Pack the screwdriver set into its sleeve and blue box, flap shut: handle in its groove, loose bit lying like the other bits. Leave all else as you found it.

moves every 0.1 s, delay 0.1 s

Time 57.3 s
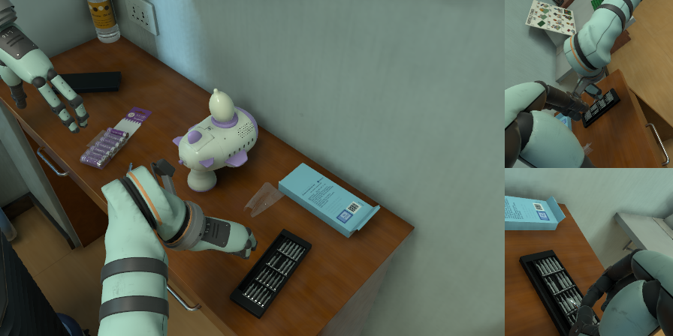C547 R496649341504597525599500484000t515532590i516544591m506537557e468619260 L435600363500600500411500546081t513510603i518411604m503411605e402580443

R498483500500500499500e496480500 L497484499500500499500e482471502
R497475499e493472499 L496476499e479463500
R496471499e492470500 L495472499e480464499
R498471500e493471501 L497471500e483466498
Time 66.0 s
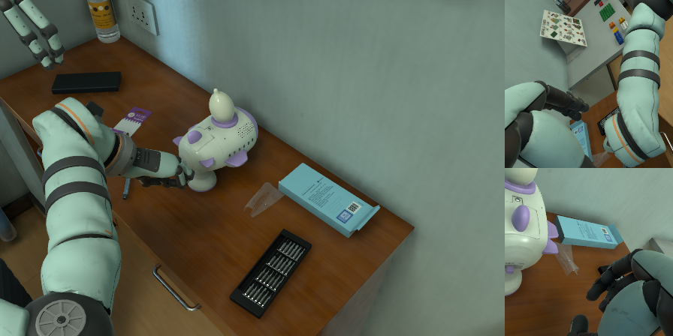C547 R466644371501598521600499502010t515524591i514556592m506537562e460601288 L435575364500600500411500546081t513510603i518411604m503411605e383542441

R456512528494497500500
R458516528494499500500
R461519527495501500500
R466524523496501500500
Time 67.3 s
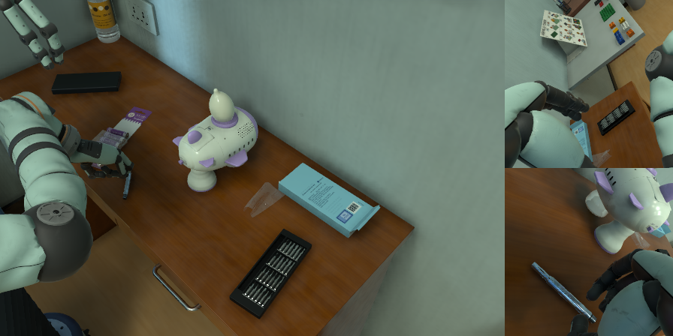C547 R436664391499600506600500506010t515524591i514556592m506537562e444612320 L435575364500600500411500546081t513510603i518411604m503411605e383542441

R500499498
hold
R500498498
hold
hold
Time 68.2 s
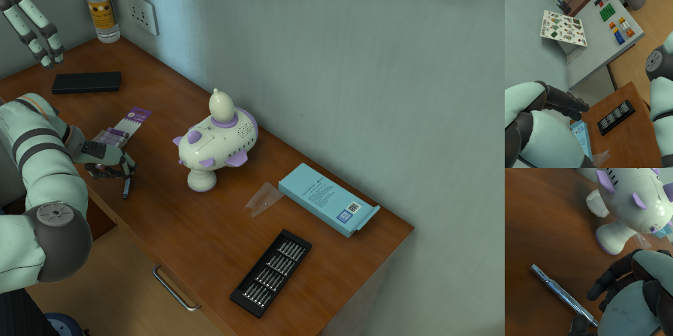C547 R438666392500600506600500506010t515524591i514556592m506537562e444612320 L435575364500600500411500546081t513510603i518411604m503411605e383542441

R508510505
R504509502
R501508500
R500506499
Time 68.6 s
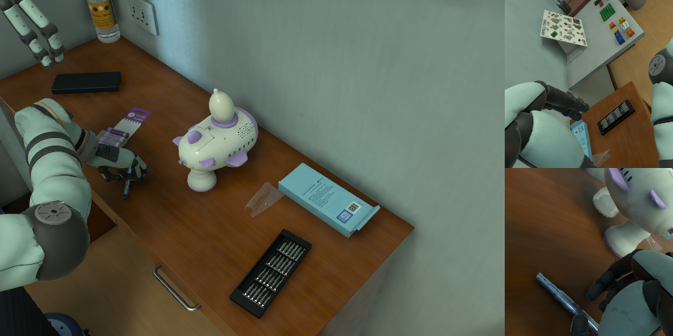C547 R442671395500600506600500506010t515524591i514556592m506537562e443614321 L435575364500600500411500546081t513510603i518411604m503411605e383542441

R499503499
hold
hold
Rt500505500i501495500
hold
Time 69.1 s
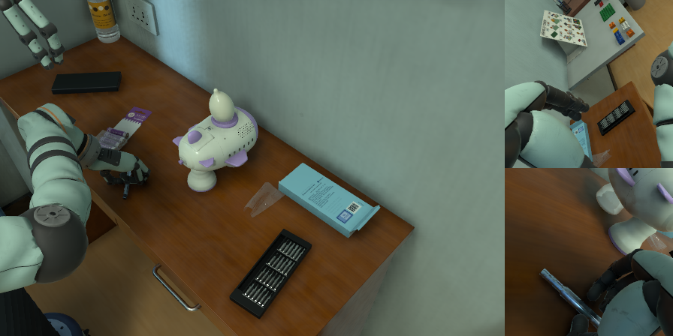C547 R442673395500600507600500506010t515524591i514556592m506537562e442614321 L435575364500600500411500546081t513510603i518411604m503411605e383542441

Ri501495500
Ri500495500
Ri500495500
Rt500501500i500495500
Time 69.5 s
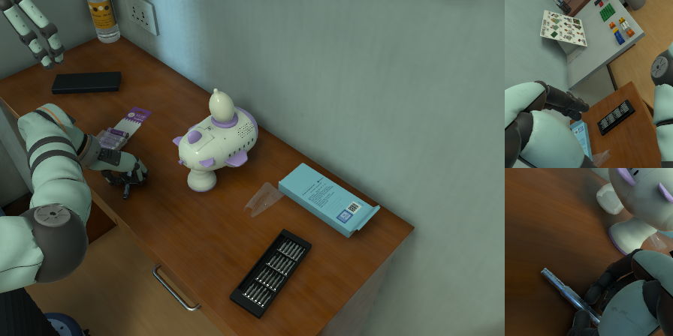C547 R442673395500600507600500506003t515528591i515550592m506537562e442614321 L435575364500600500411500546081t513510603i518411604m503411605e383542441

Rt500502500i501495500
Rt500500499i500499499
Rt500502498i500498498m500500498
Rm500500497
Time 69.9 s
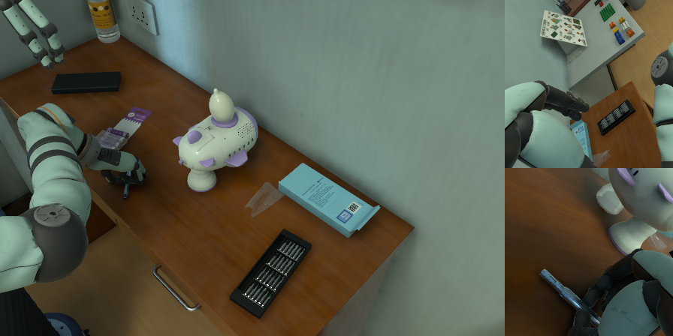C547 R442673395500600507600500506000t515529591i516546592m506537562e442614321 L435575364500600500411500546081t513510603i518411604m503411605e383542441

Rt500504499i500496499
Rm500500497
Rm500500497
R499495499i501497499
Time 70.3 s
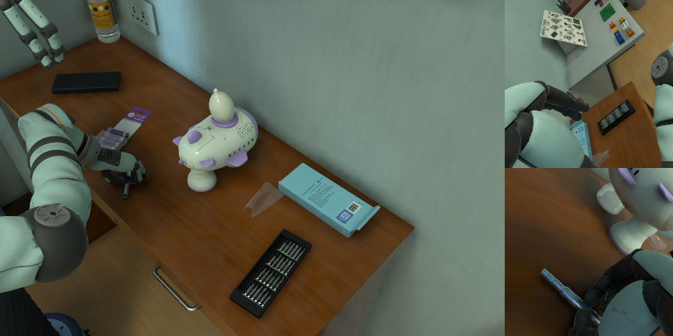C547 R442673395500600506600500506000t515529590i516546591m506537559e442614321 L435575364500600500411500546081t513510603i518411604m503411605e383542441

R499488499m500500497
R500477498t501504498i501496498e508489499
R502465495e512483497
R509464486500501500500
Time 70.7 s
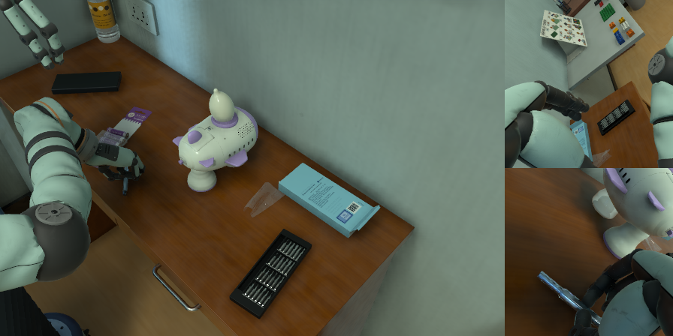C547 R442668395500600507600500506000t515529590i516546592m506537556e444612321 L435575364500600500411500546081t513510603i518411604m503411605e383542441

R519474472500502500500
R527486462500503500500
R530494458500503500500
R532498458499504500500
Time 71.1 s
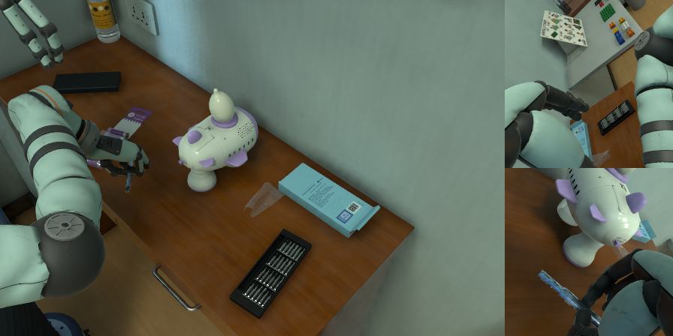C547 R449657384500600507600499503000t515529590i516545592m506537555e452607310 L435575364500600500411500546081t513510603i518411604m503411605e383542441

R535499461499507500500
R539499466500510500500
R542498471500514500500
R544498476499517500500
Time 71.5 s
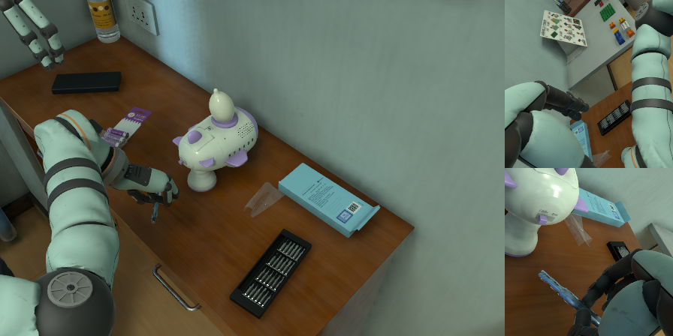C547 R463657369501600507600500496000t515529590i516545592m506537555e458605293 L435575364500600500411500546081t513510603i518411604m503411605e383542441

R545498478499518500500
R545498479500518499500
R545498479500518499500e503493498
R544499479499517499500
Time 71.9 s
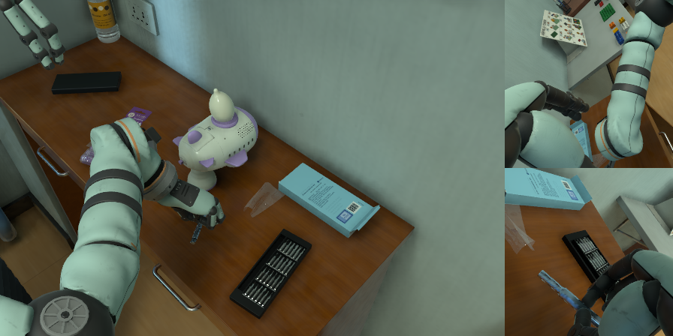C547 R485657357502600507594500467000t515529590i516545592m506537555e459603287 L435575364500600500411500546081t513510603i518411604m503411605e383542441

R543502480500517499500
R536508484500515499500
R523517489500510499500
R512521494500505499500
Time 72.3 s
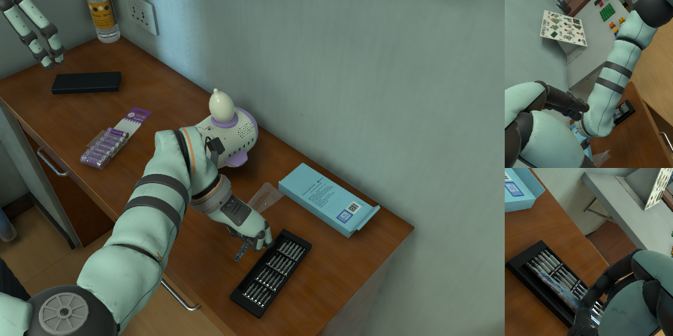C547 R502658349504600506584500446000t515529590i516545592m506537555e460602289 L435575363500600500411500546081t513510603i518411604m503411605e383542441

R504518498
R499511500
hold
hold
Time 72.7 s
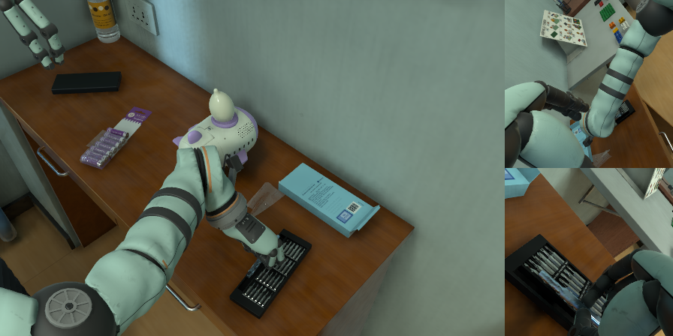C547 R508667347504600505580499441000t515529590i516545592m506537555e458605291 L435575364500600500411500546081t513510603i518411604m503411605e383542441

R499499499
hold
hold
hold
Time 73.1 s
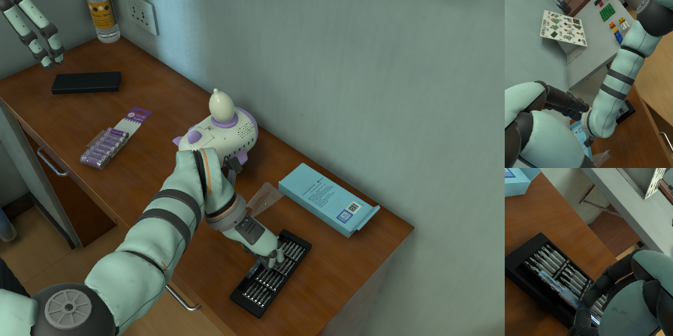C547 R507667347505600505581499441000t515529590i516545592m506537555e458606291 L435575364500600500411500546081t513510603i518411604m503411605e383542441

hold
R498498500
hold
R498498500
hold
R499498500
hold
R499500499500502500500
R499502499501503500500
R499504499501502500500
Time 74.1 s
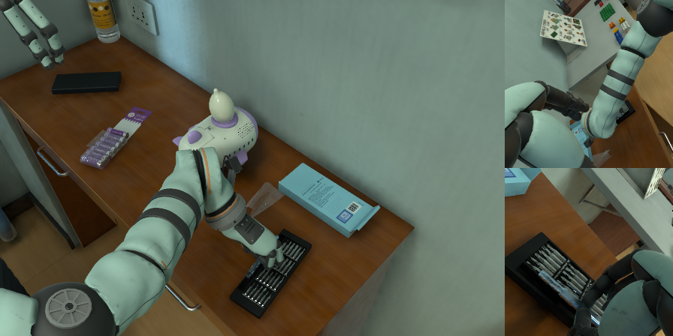C547 R507667347505600505580499440000t515529590i516545592m506537555e458606291 L435575364500600500411500546081t513510603i518411604m503411605e383542441

R499504499
R499502499500501500500
Rt501503499i500497498m500501499
Rt500501500i500499500m500500499
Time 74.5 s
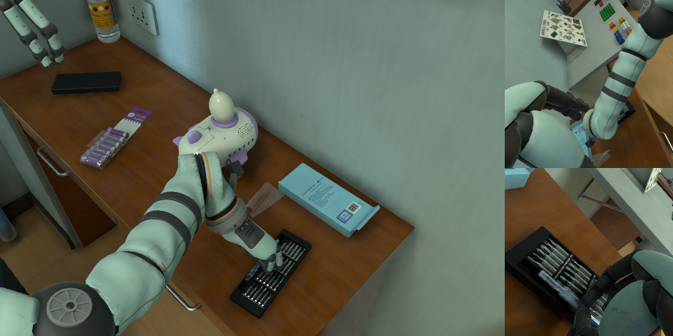C547 R507670347504600506578500438000t515529590i516545592m506537555e458607292 L435575364500600500411500546081t513510603i518411604m503411605e383542441

Rt500499500i500501500m500499500
Rt500499500m500499501
Rt500498500i500502500
Rt500496500i500507500m500500502
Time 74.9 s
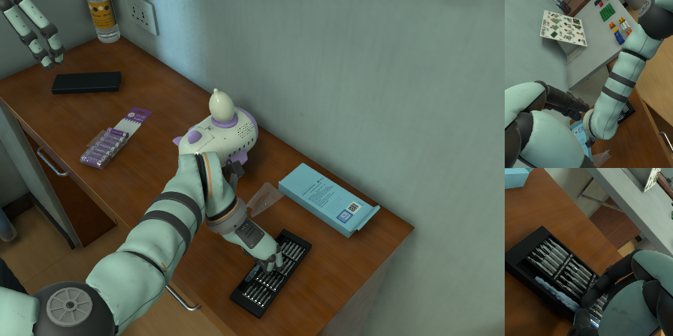C547 R507670347504600506578500438000t515529590i516546592m506536555e458607292 L435575364500600500411500546081t513510603i518411604m503411605e383542441

Rt500497500i499506500m500500504
Rt500499500m500500505
Rm499500505
hold
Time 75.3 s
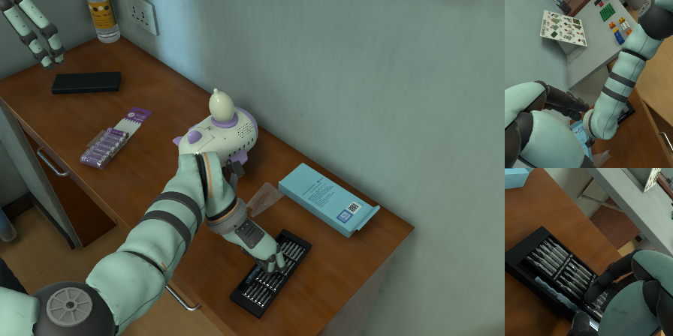C547 R507670347504600506578500438006t515526590i515552592m506536559e458607292 L435575364500600500411500546081t513510603i518411604m503411605e383542441

hold
L499499500
L501501501500501500500
L504505504500504500500
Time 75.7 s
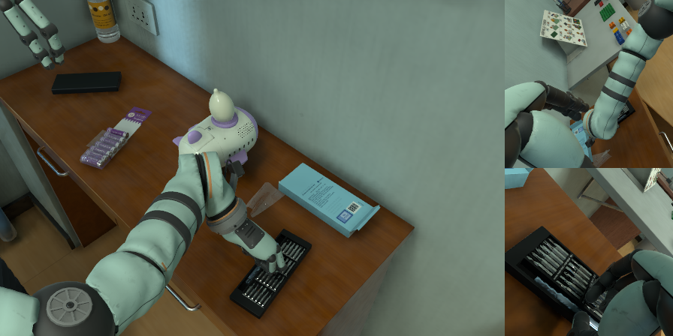C547 R507670347504600506578500438006t515526590i515553592m505536562e458607292 L435575364500600501411500547081t513510603i518411604m503411605e383542441

L507509508500506500500e508525507
Re499501502 L510513512499508499500e509537510
L513519517499509499500e508544511
Rm500501501 L515525523499509499500e505552512
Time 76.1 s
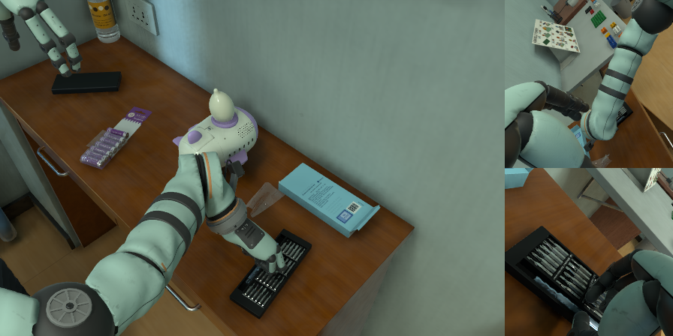C547 R507670346504600506578500438006t515526590i515553592m505536562e458607292 L439579367500600500416500554081t513510603i518411604m503411605e386552444

L516530528499510498500e500558512
L515537534499509498500e494564511
L513543540499507498500e487568509
L509549545499505498500e480568506
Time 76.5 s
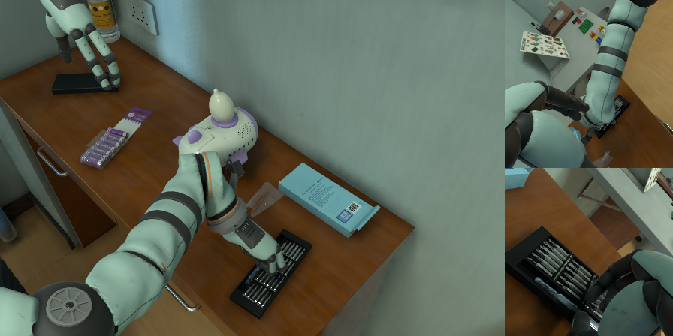C547 R507670347504600506578500438006t515526590i515553592m505537562e457607292 L446593379502600498425503566081t513510603i518411604m503411605e385577449

L503554548500504498500e474565503
L496557549e469560499
L489558548502501501500e466554496
L484556545e466545493
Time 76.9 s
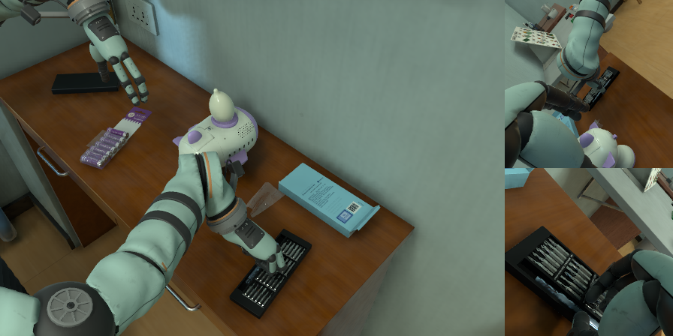C547 R507670347504600506578500438006t515526590i515553592m505537562e457607292 L448621403504600496429506570081t513510603i518411604m503411605e374605451

L480551539503500502500e467537492
L479543532503499503500e472528493
L482533524e479520494
L487521515502500502500e487512495
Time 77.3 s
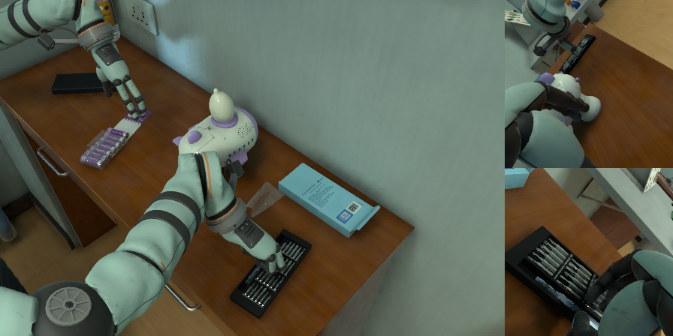C547 R507670347504600506578500438006t515526590i515553592m505537562e457607292 L440642420501600498429502570081t513510603i518411604m503411605e358622449

L493509506
hold
L499498499
hold
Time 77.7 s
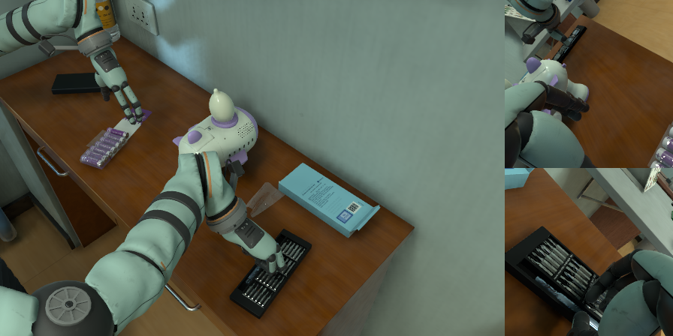C547 R507670347504600506578500438006t515526590i515553592m505537562e457607292 L437647423500600500429500570081t513510603i518411604m503411605e354626447

hold
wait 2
L500498498
hold
hold
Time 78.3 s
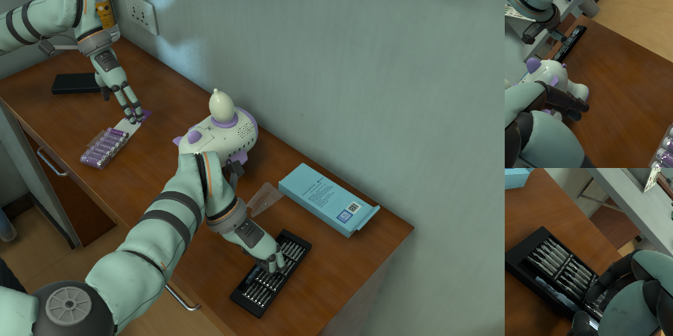C547 R507670347504600506578500438006t515526590i515553592m505537562e457607292 L437647423500600500429500570081t513510603i518411604m503411605e354626448

hold
R499497499 L497499503500502500500i500502501
R499496499 L493499509500505500500t500490503i500506502m500504501
R499495499 L488499517499509501500t500498501i500502501m500502500
R499494499 L484500524499513502500t500491502i500505501m500504500
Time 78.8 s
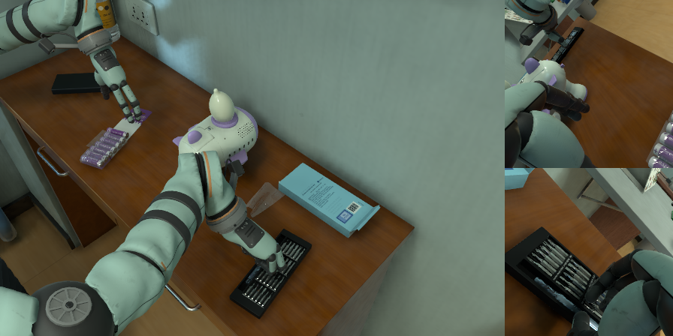C547 R507669347504600506578500438006t515526590i515553592m505537562e457607292 L436647425500600500431500573081t513509604i518413605m503411605e353625448

R499493499 L482501529499515503500t500478502i499514502m500509500
R499492499 L480501531499517503500t500498501i500499500m500501500
R499490499 L479501532499517503500t500507498
R499489499 L479501532499517503500e503488506
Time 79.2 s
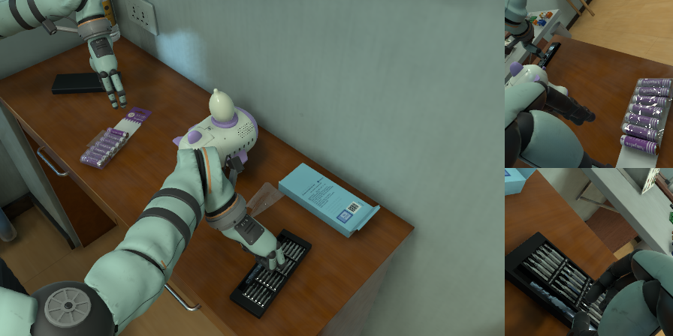C547 R507667347505600506578500438006t515526590i515553592m505537562e458606291 L429648438496600498450500586059t513494607i517425608m503418606e351619453

R499488499 L478501532499517503500t500508498
R499488499 L477502534499517504500
R499488499 L475503537500517505500
R500488499 L473503539500516506500
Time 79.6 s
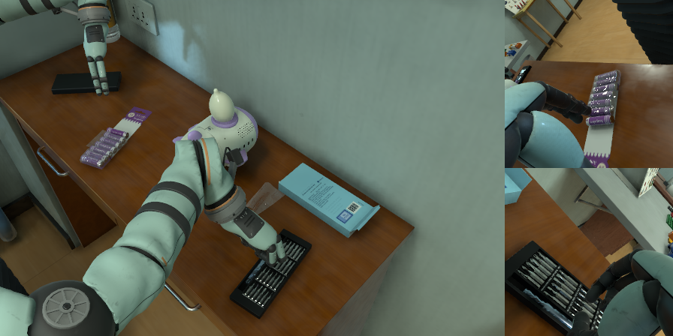C547 R507662347505600506578500438006t515526590i515553592m505537562e459604290 L419649453491600497474501597079t513507604i518415606m503415606e351613456

R500489499e503493501 L471504539500513507500
R499491499 L470505537500509508500
R499493499 L472510532500504508500
R499494499 L476515525501500508500
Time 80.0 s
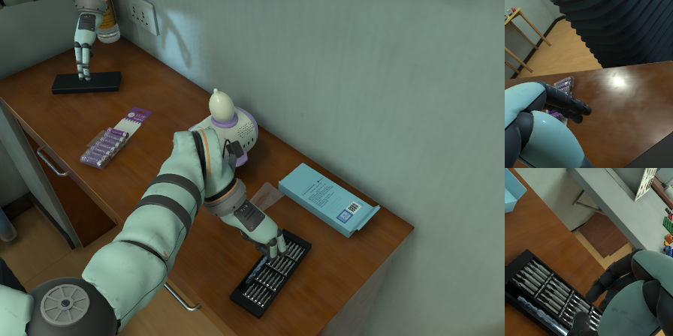C547 R507658347505600506578500438006t515526590i515553592m505537562e460601290 L407652471482598498493501600080t513507604i518415606m503415606e353606459

R499495498 L485516514
R499495498 L494513504
L499507499501500501500
hold
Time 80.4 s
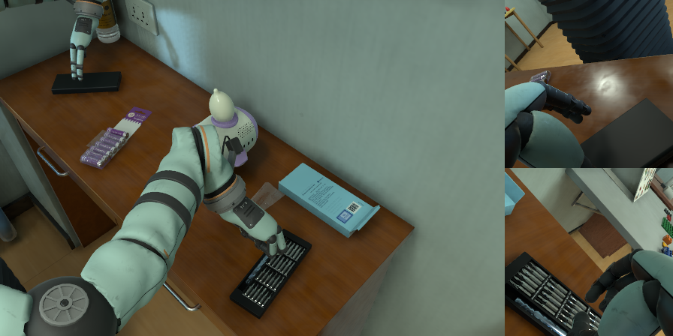C547 R507657347505600506578500438006t515526590i515553592m505537562e460601289 L400659478475597498493501600080t513507604i518415606m503415606e356606458

hold
hold
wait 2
R500499498
hold
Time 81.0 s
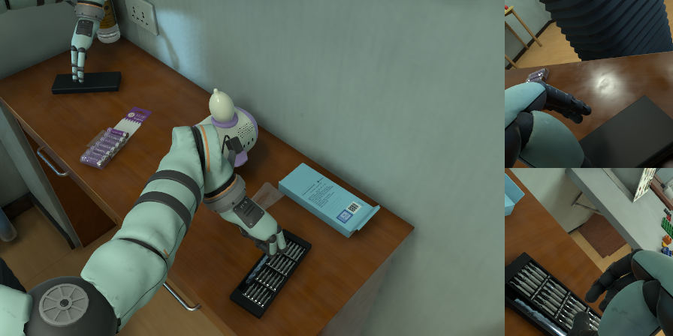C547 R507656347505600506578500438006t515526590i515553592m505537562e460601289 L400660478475597498493500600080t513507604i518415606m503415606e357606458

hold
hold
L500503496
L502509494
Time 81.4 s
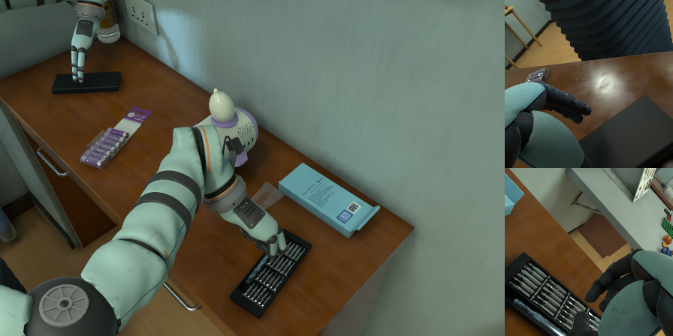C547 R507657347504600506578500438006t515526590i515553592m505537562e460601289 L400660478475597498493500600080t513507604i518415606m503415606e357606458

L502512494500501501500
L501512495
L500511496
L499509498
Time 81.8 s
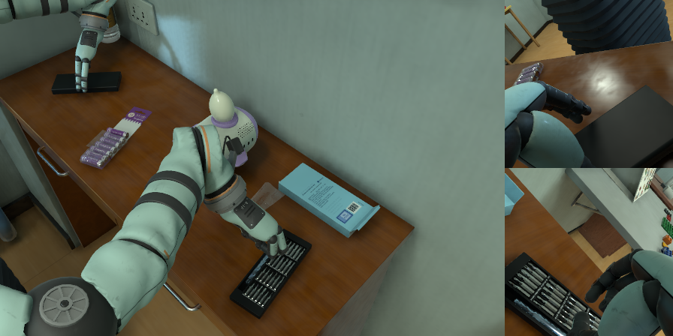C547 R507657347504600506578500438006t515526590i515553592m505537562e460601289 L401666476474596498494500600080t513507604i518415606m503415606e359610456

L499504498
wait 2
Lt500496501m500502500
Lt500494501i500502500m500504500
Lt500494500i500502500m500504500
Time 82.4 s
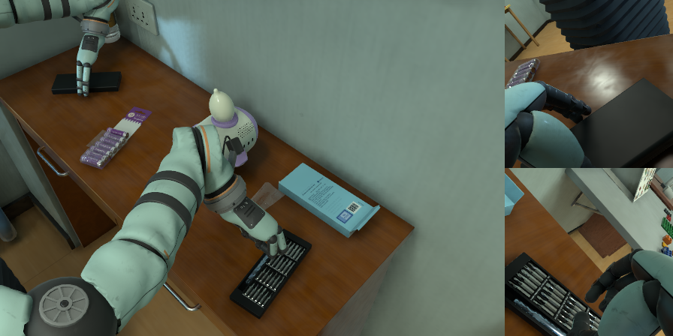C547 R507657347505600506578500438006t515526590i515553592m505537562e460601289 L401668476474596498494500600080t513507604i518415606m503415606e360611455

Lm500504500
Lt500497500i500499499m500504500
Lt500496500i500497499m500504500
Lt500495500i500492498m500505500
Lt500501500m500505500
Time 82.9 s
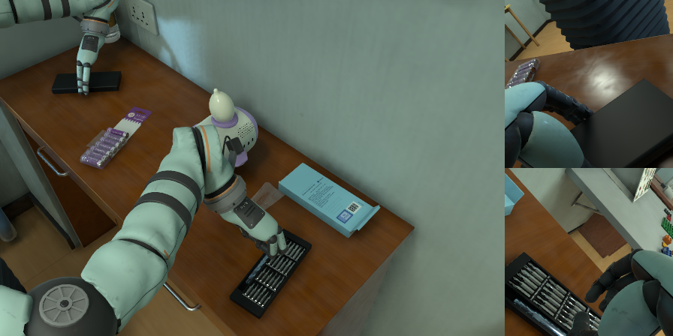C547 R507657347504600506578500438006t515526590i515553592m505537562e460601289 L401668476474596498494500600066t513500605i517421607m503421605e360611455

Lt500501500m500500499
Lt500495500i500501500m500501499
Lt500487501i500506502m500501500
Lt500485500i500509502m500504500
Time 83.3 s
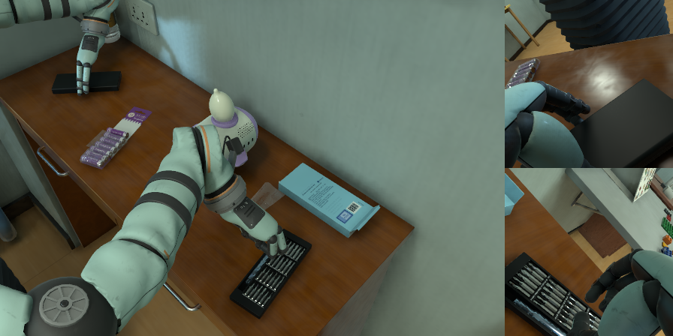C547 R507657347504600506578500438006t515526590i515553592m505537562e460601289 L401668476474596498494500600068t513499605i517414605m503423605e360611455

Lt500488500m500506500
Li500505501m500510500
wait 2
Rt500497504i499504505m500500504 Lt500489499
Rt500488511i499514512m500502517
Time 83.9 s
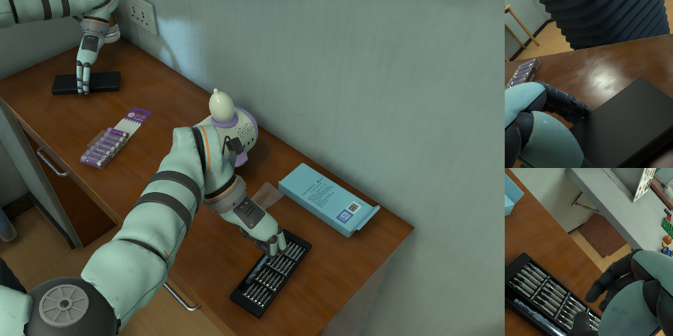C547 R507657346504600506578500438006t515526590i515553592m505537562e460601289 L401668476474596498494500600061t513495605i517420607m503422605e360611455

Rt500476514i501526513m499519535
Rt499469510i503530507m500546538
Rt498475503i505522501m499546525
Ri505511498m502533508
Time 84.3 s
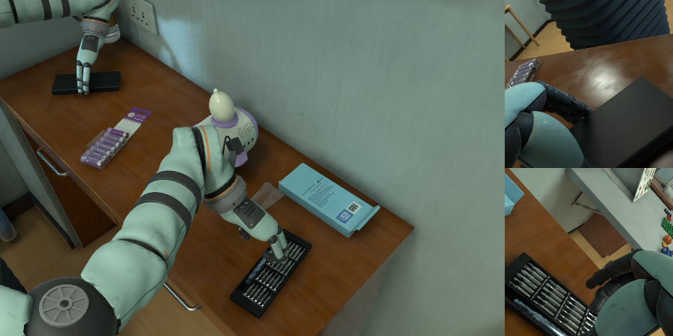C547 R507657346504600506578500438061t515500605i516583606m504564603e460601289 L401668476474596498494500600061t513495605i517420607m503422605e360611455

Rt499493498m501517500
hold
hold
Lt499488500m501508499
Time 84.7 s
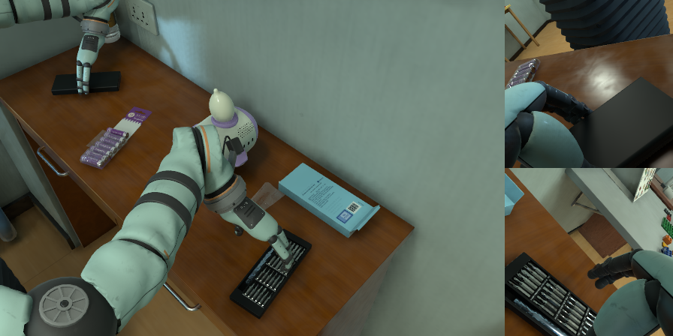C547 R507657346504600506578500438081t513490603i520589604m505589605e460601289 L401668476474596498494500600061t513495605i517420607m503422605e360611455

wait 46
Li500502501
hold
hold
hold
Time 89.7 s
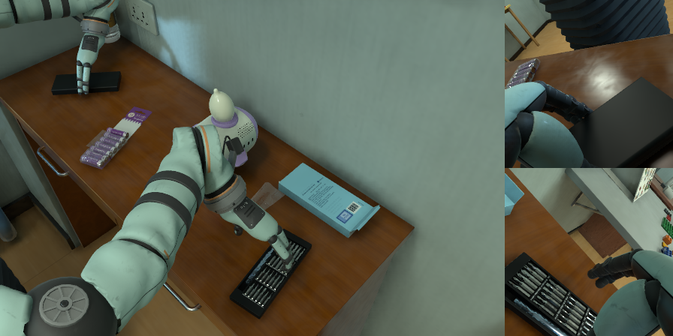C547 R507657346504600506578500438081t513489603i520589604m505589605e460601289 L401668476474596498494500600061t513495605i518420607m504423605e360611455

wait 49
Lt500488500i500501500m500508500
hold
hold
hold
hold
R500500498t499506502i500496501m500498500 L499491499
R500501498500499500500i500494501m500495500 L500482498
R501502497 L503470495500498500500
R501503497501499499500t500503501i500498501m501500500 L507462490500495500500
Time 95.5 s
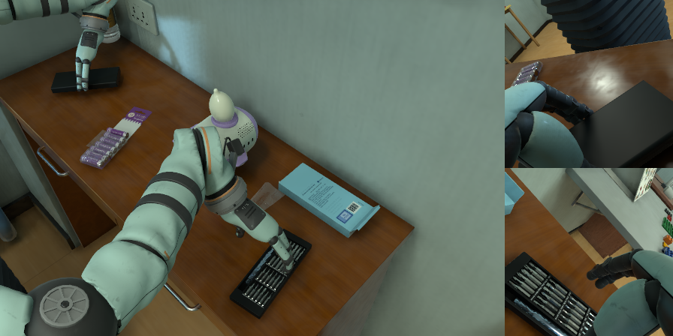C547 R508657346504600505579500438081t513493604i520586605m505588605e460601289 L401665476474596498494500600062t513496605i518421607m503423605e359610456

R502505496t500507501i500497501m500499500 L517467478500490500500
R502506495501498500500t500501500i500499500m500498500 L526476467500485500500
R503507496501498500500t500502500i500498500 L532483463499483500500
R503507496501499499500t500506501i500496500m500495500 L534486461499482499500
